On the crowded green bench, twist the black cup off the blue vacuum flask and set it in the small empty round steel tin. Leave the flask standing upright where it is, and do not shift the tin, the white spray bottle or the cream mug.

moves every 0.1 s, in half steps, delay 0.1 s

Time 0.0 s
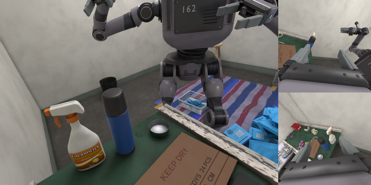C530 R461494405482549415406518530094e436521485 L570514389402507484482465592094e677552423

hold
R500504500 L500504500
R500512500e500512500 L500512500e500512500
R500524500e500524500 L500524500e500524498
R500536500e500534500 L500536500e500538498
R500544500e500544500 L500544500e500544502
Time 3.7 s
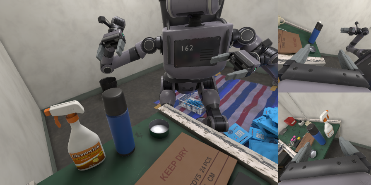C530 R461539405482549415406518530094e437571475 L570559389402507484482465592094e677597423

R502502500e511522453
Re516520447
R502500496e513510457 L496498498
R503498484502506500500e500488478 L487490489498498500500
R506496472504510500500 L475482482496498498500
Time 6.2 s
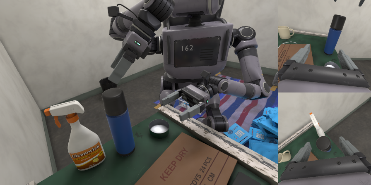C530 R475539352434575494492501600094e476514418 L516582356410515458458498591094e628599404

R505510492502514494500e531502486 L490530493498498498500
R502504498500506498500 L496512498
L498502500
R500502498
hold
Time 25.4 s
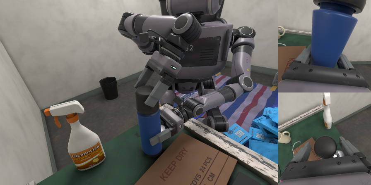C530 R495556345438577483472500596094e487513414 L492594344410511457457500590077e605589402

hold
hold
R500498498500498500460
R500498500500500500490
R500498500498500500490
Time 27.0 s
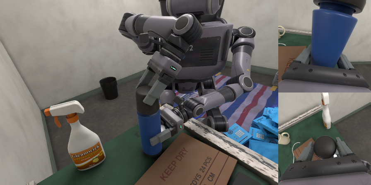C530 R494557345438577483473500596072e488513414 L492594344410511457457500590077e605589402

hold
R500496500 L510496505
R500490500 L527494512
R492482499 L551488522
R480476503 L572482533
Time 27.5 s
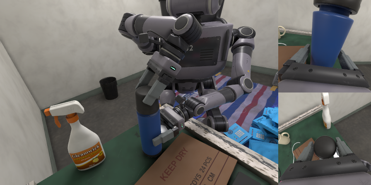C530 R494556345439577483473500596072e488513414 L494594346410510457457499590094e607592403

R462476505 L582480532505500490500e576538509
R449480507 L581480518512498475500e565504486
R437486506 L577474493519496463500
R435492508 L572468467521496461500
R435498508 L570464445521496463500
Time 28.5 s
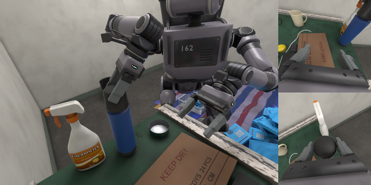C530 R469554347439577483473500596072e472512422 L530579333426555461453499588094e627578389

R500510500502500500500e500504498 L534472450507498486500
R500516500e498506498 L522484467
R500520500500500498500e496508498 L511490483500500496500
R498532500e492512497
R498536500e492512497
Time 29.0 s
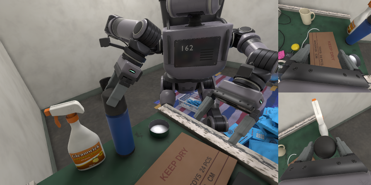C530 R468557348439577483473500596072e471513422 L538574322433564464452500588094e624566386

Re492512497
R498538500502500496500
hold
hold
hold
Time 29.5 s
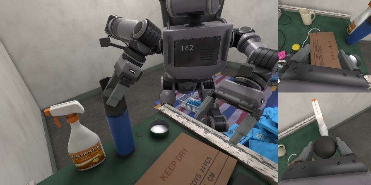C530 R468557348439577483473500596072e471514422 L538573322433565463452500588094e624566386

hold
L496504494
hold
L496504496
hold
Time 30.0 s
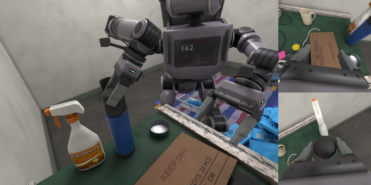C530 R468557348438577483473500596072e471514422 L538573321433565463452500588094e624565386

hold
R498538498502492496500
R498540496502480496500
R498540494502460498500
R500540494502444498500
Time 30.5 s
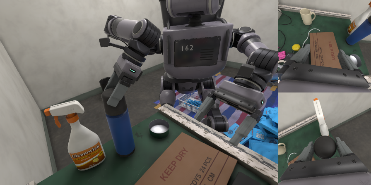C530 R468557347440577479467500595072e470513423 L538573321433565463452500588094e624565386

R500540494504434496500
R500540494504430496500
R502540494504428498500e438526552
R502540496504426498500e442530552
R502540498506428498500
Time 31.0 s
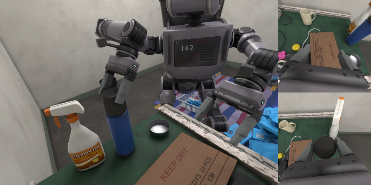C530 R470557346460576449422500562072e456515435 L538573321433565463452500588094e624566386

R502540498506428498500
R504540500508428501500
R504542500508428501500
R504542502508428501500
R504542504508428503500
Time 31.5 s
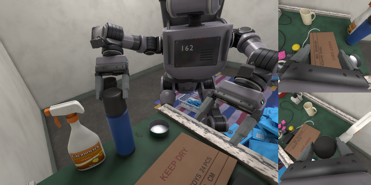C530 R472556345498576435400500503072e445524446 L538573321433565463452500588094e624565386

R504542504508428503500
R504542506508430505500
R502542506508444505500
R500540504508460505500
R496526504506478504500
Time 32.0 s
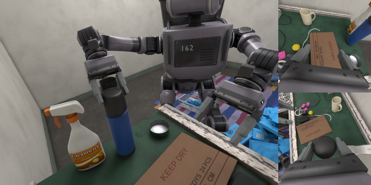C530 R474556346535576445415500447072e443531445 L538573321433565463452500588094e624565386

R496510504e504494494
R494494504504498504500e504488498
R496480504502500502500e504486498
R500480502e504488496
hold
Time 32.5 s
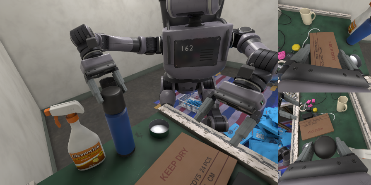C530 R473554346539577449421500439072e444529443 L537574321433565463452500588094e624565386

R500500500
hold
hold
R498492502
R498478502
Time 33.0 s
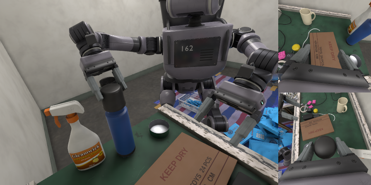C530 R473553346539577449421500439072e445529443 L537574321433565463452500588094e624565386

R500456502500504500500
R500440500500510500500
R502432500500524500500
R506436504500536502500
R523452522500536502500
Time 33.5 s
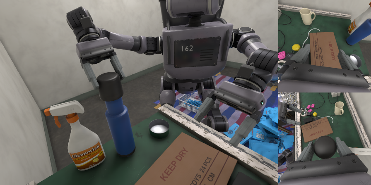C530 R473541346535577446416500446072e446524443 L537574321433565463452500588094e624565386

R542474537500530500500
R559498550500524500500
R570516559500520500500
R574534563500518498500
R572548561500516498500e490496527
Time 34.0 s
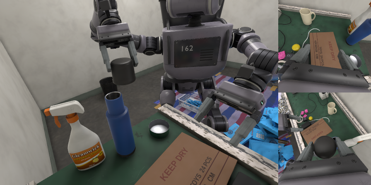C530 R485536356519577439405499470072e445519451 L537574321433565464452500588094e624565386

R566560557500516500500
R561570552500516500500
R551582544500514498500
R544592537500514498500
R534598530502514498500e503506482
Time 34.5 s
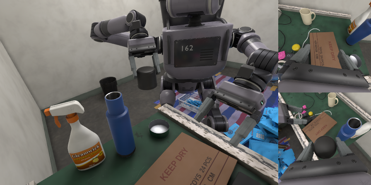C530 R501553371510576436401499484072e443519454 L537574321433565463452500588094e624565386

R528602524500512500500
R519606515500512500500
R511606509500512500500
R504596504500512498500e509526463
R502584504500510500500e506524466
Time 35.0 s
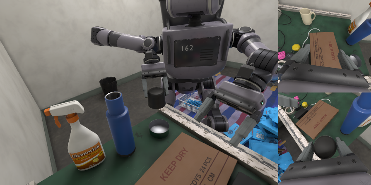C530 R508579376503577436400500495072e445524446 L537574321433565463452500588094e624565386

R500558502500506500500e508520474
R500536500500504500500
R498516500
R498506500
hold
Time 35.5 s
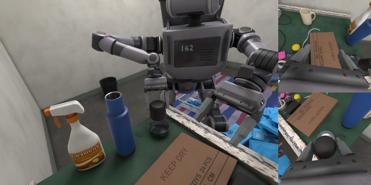C530 R508594377499577436400500501072e446528440 L537574321433565463452500588094e624565386

hold
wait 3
R501500492
R499500482
R500502472
R500504464
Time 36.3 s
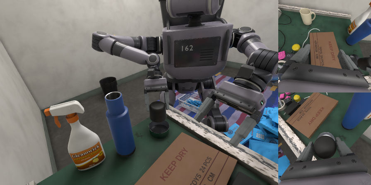C530 R507594374499577436400500501072e447528440 L537574321433565463452500588094e624565386

R501508462
R498510466
R500512478
R501510488e509496491
R500506496e506496494
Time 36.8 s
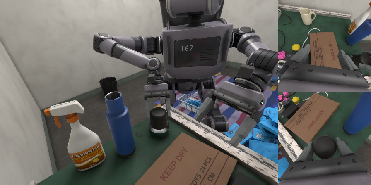C530 R507596366499577436400500501072e449529435 L537574321433565463452500588094e624565386

hold
hold
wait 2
R500504500
R500508500
R498510500
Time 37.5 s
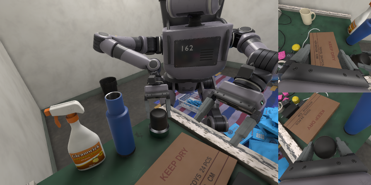C530 R507597366499577436400500501072e450529435 L537574321433565463452500588094e624565386

R500512500
R500512500
R500512500
R500510500
R500512500
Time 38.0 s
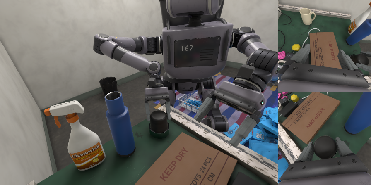C530 R507600366499577436400500501072e450531434 L537574321433565463452500588094e624565386

R500512500
R500512500
R500510500
R500512500
R500512500
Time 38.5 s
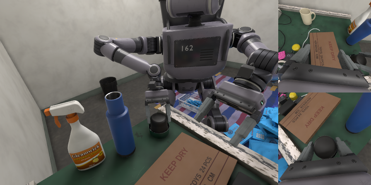C530 R507603366499577436400500501072e450533433 L537574321433565463452500588094e624565386

R500512502
R500510502
R500510500
R500512500
R500512500
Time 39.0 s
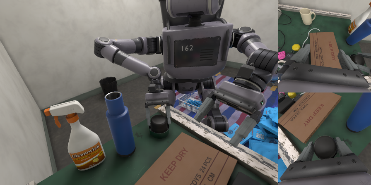C530 R507606366499577436400500501072e450535432 L537574321433565463452500588094e624565386

R500500500
hold
hold
hold
hold
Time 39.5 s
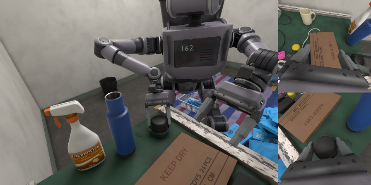C530 R507606366499577436400500501072e450535432 L537574321433565463452500588094e624565386

hold
R500500500500500500522
hold
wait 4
R500498502
R500486506
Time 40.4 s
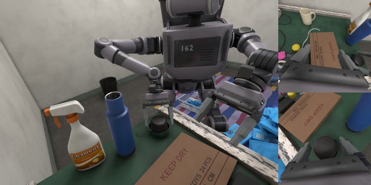C530 R507606366499577436400500501094e450535432 L537574321433565463452500588094e624565386

R499470510
R501444518
R500420526e490458533
R500404526e491450539
R501400520e493454538
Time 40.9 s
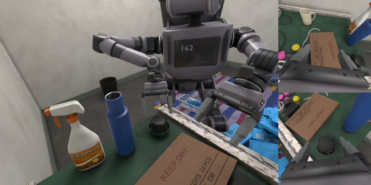C530 R507592370499577436400500501094e448530437 L537574321433565463452500588094e624565386

R501408514e496460534
R499418510
R500442506
R500466502
R500484500
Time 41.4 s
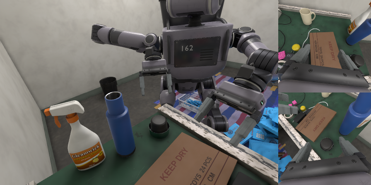C530 R507572374499577436400500501094e447520445 L537574321433565463452500588094e624565386

hold
hold
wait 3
R500502498
hold
R500502500
